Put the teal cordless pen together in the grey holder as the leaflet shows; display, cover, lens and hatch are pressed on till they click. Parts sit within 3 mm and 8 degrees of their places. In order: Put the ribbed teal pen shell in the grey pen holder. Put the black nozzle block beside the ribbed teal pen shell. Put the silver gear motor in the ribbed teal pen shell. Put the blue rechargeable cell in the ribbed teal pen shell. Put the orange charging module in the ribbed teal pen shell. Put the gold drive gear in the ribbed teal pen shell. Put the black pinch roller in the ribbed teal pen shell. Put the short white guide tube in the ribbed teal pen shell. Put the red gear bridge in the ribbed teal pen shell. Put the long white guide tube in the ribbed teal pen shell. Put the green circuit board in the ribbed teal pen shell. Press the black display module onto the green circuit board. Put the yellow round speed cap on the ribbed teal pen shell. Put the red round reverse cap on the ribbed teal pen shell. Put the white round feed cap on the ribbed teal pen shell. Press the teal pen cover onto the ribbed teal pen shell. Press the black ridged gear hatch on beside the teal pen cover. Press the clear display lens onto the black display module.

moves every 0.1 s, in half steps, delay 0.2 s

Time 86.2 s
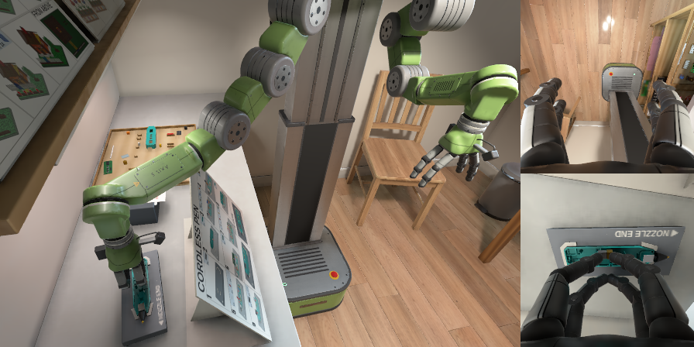C540 R430671349499600500535500406008t519487646i518510647m482506646r482495646e483593404 L630624401500600500402500479126t518574647i518426647m482426647r482574647e621587473

hold
R500492500
R502484501
R502480504
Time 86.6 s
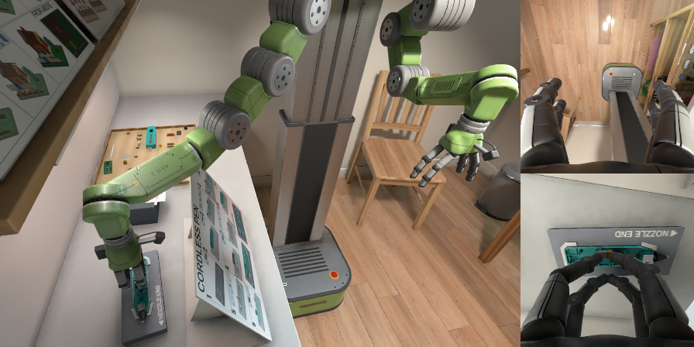C540 R430671349500600500535500406008t519487646i518510647m482506646r482495646e483592404 L630624401500600500402500479126t518574647i518426647m482426647r482574647e621587473

R502482504
hold
hold
hold
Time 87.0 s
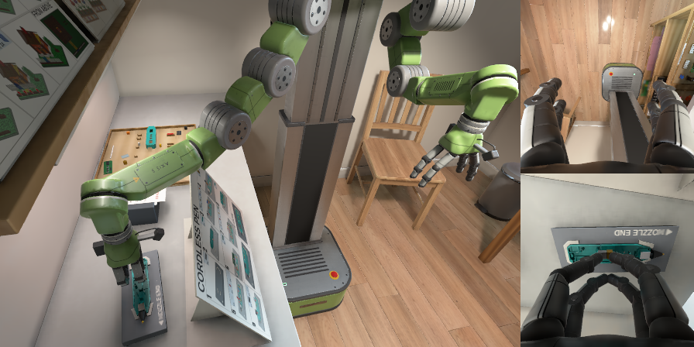C540 R430667349499600500535500406008t519487646i518510647m482506646r482495646e484593404 L630624401500600500402500479126t518574647i518426647m482426647r482574647e621587473

B496500500
B484499501
B469497502
B461496502
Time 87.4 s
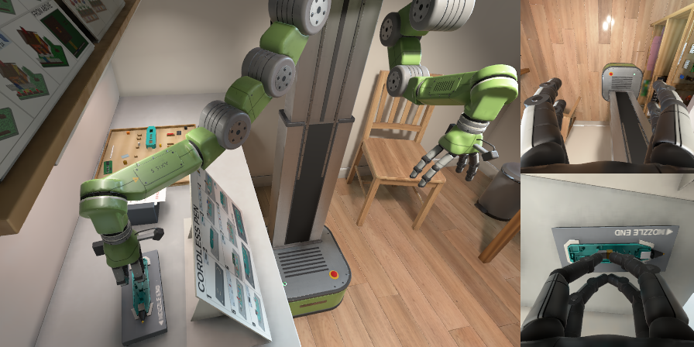C540 R430668350500600500535500406008t519487646i518510647m482506646r482495646e484593404 L630624402500600500402500479126t518574647i518426647m482426647r482574647e621587474

B464496502
R500494510 B476498501
hold
hold
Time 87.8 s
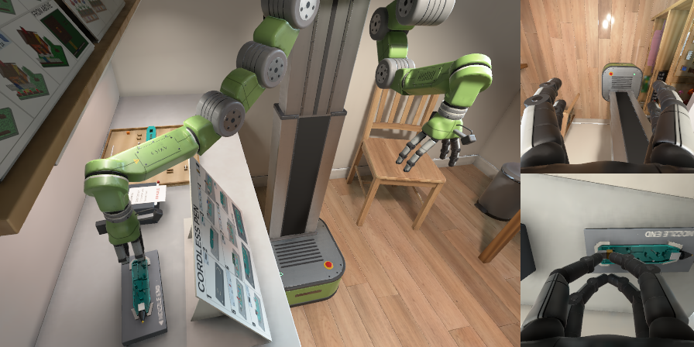C540 R426667363500600499535500406008t519487646i518510647m482506646r482495646e480593418 L626623416500600500402500478126t518574647i518426647m482426647r482574647e617587488

hold
hold
hold
hold
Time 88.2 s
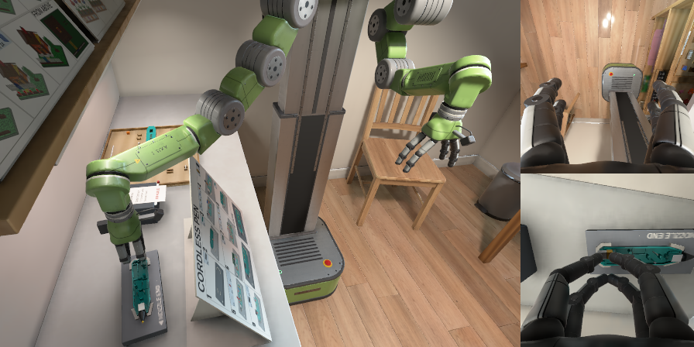C540 R426667364500600500535500406008t519487646i518510647m482506646r482495646e479592419 L626624417500600500402500478126t518574647i518426647m482426647r482574647e616587489

R497494515
hold
hold
hold
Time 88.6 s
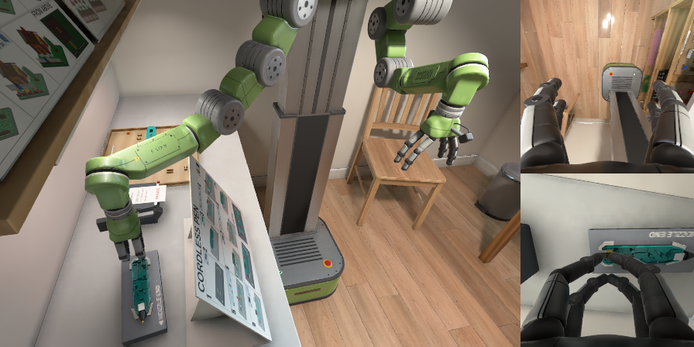C540 R425667365500600499535499406008t519487646i518510647m482506646r482495646e479593420 L625623419500600500402500478126t518574647i518426647m482426647r482574647e616587490

R513500475498500503500
R518498456493502507500
R522496447490502510500
R522496447489502509500
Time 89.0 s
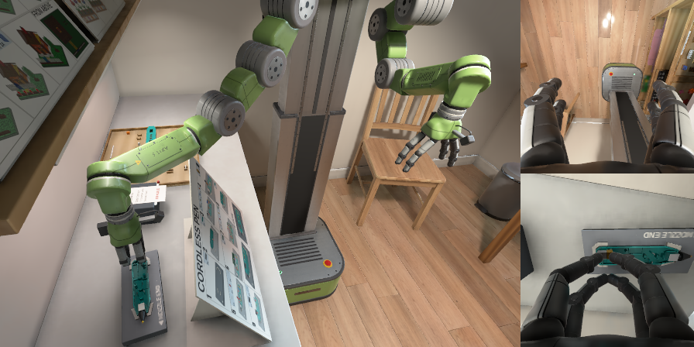C540 R427668362499600499535500406008t519487646i518510647m482506646r482495646e480593419 L625624417500600500402500478126t518574647i518426647m482426647r482574647e616587490

R521504451490500508500
R516512463493500507500
R509516480
R506516495
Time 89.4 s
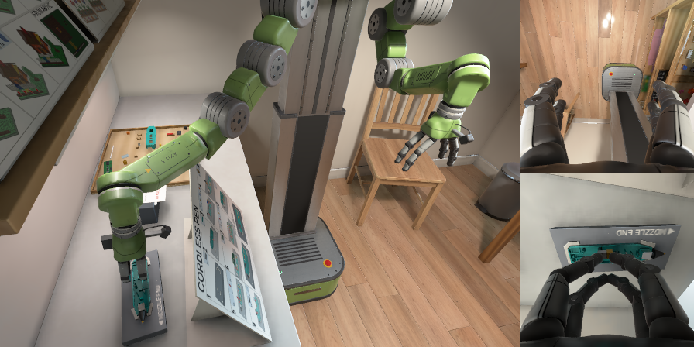C540 R431668350492599492535495406008t519487646i518510647m482506646r482495646e483592415 L625624418500600500402500478126t518574647i518426647m482426647r482574647e616587490

R502508501497500501500
hold
hold
L502500504
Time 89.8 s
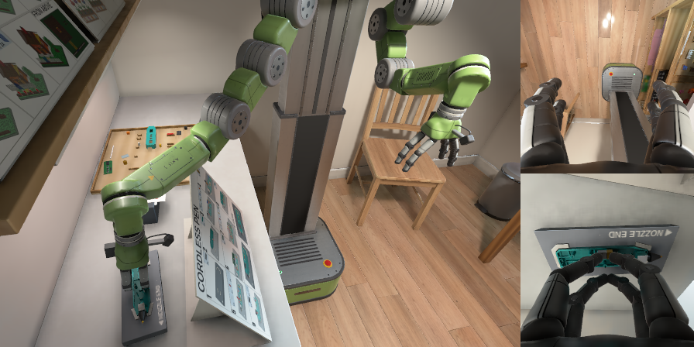C540 R432671347491599491534495406008t519487646i518510647m482506646r482495646e483592413 L625624417500600500402500478126t518574647i518426647m482426647r482574647e616587490

hold
hold
hold
hold
hold
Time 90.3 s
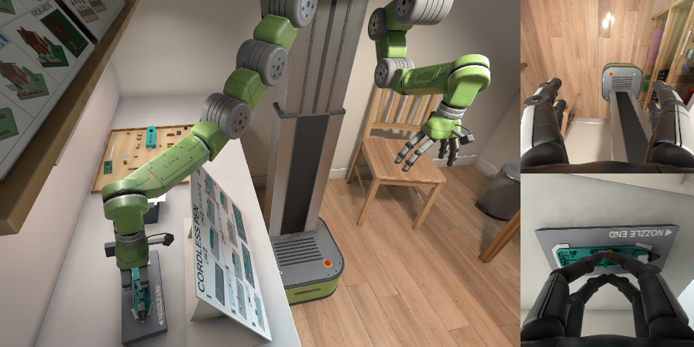C540 R432671348491599491534494406008t519487646i518510647m482506646r482495646e483592414 L625624418500600500402500478126t518574647i518426647m482426647r482574647e616587490

hold
hold
R501498503
hold
hold
R502496504
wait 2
R499502504501500503500
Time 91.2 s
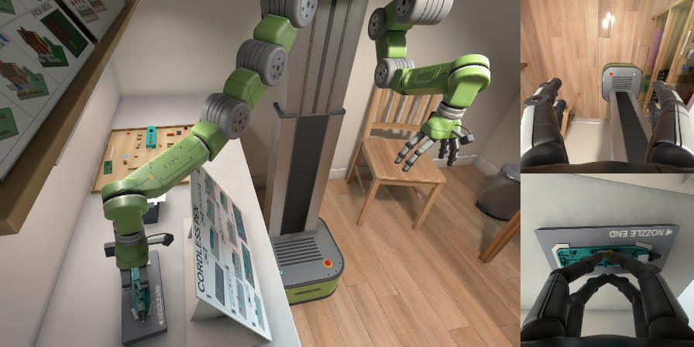C540 R432671348491599491534494406008t519487646i518510647m482506646r482495646e483592414 L625624418500600500402500478126t518574647i518426647m482426647r482574647e616587490

R497504508
R498502506501502503500
hold
hold
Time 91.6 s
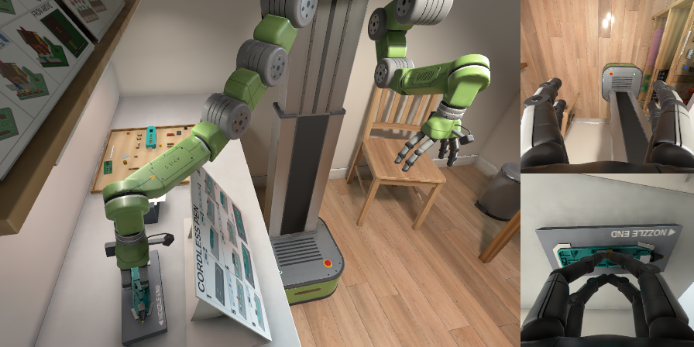C540 R431672348490599491535495406008t519487646i518510647m482506646r482495646e484592414 L625624418500600500402500478126t518574647i518426647m482426647r482574647e616587490

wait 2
R502498501
hold
R502498501497498501500
R502500501
R502500501500500500500
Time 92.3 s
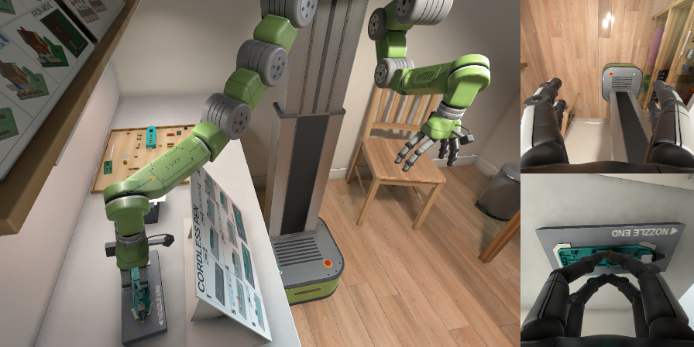C540 R431672348489599491534495406008t519487646i518510647m482506646r482495646e484592414 L625624418500600500402500478126t518574647i518426647m482426647r482574647e616587490

R502500501
R503500502
hold
R502498504
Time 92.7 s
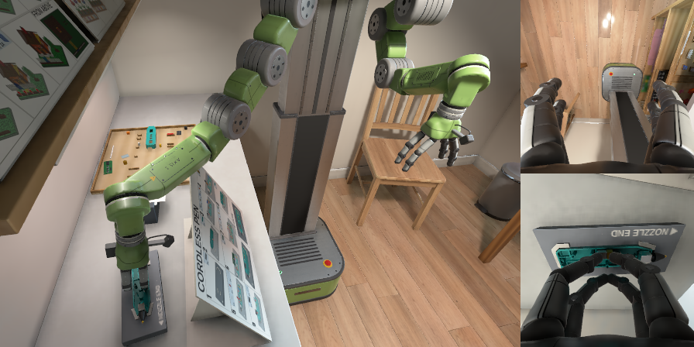C540 R431673348489599491534495406008t519487646i518510647m482506646r482495646e484592414 L625624418500600500402500478126t518574647i518426647m482426647r482574647e616587490

R502500504
hold
R499500504
R499502504
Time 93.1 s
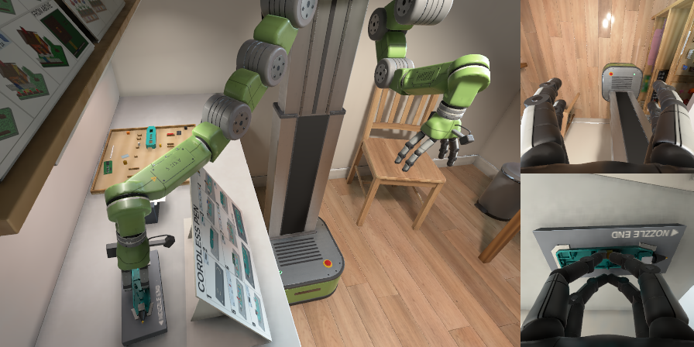C540 R431673348489599491534495406008t519487646i518510647m482506646r482495646e484593414 L625624418500600500402500478126t518574647i518426647m482426647r482574647e616587490

R501504503
hold
hold
hold
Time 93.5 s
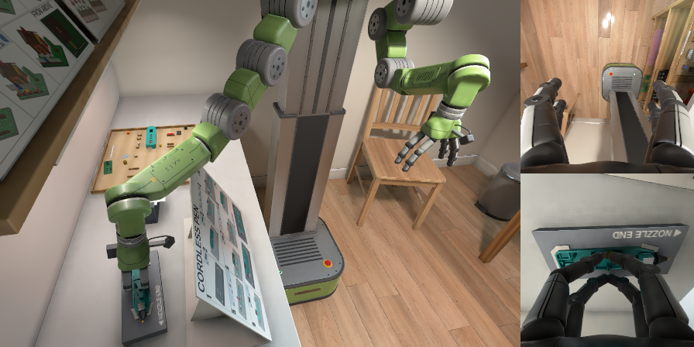C540 R431674348489599491534495406008t519487646i518510647m482506646r482495646e484593414 L625624418500600500402500478126t518574647i518426647m482426647r482574647e616587490

Rt500509497i500485493m500488494r500513494
Rt500505498i500492496m500496497r500504497
Rt500501500i500501499m500505500r500494500
Rt500499500i500504499m500508500r500491500
Ri500504500m500507501
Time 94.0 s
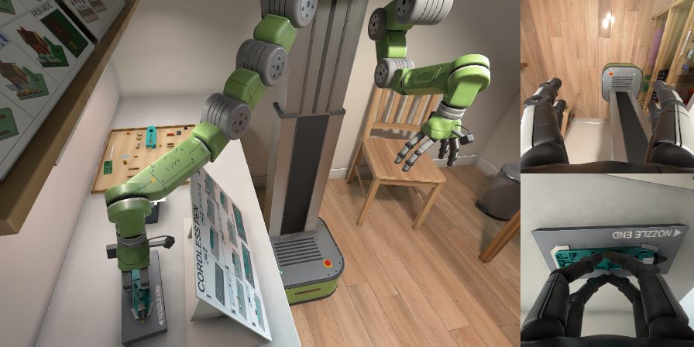C540 R431674348489599491534495406008t519487646i518510647m482507646r482495646e483592414 L625624418500600500402500478126t518574647i518426647m482426647r482574647e616587490

hold
R502496501
R502492501
R501486503t500499501
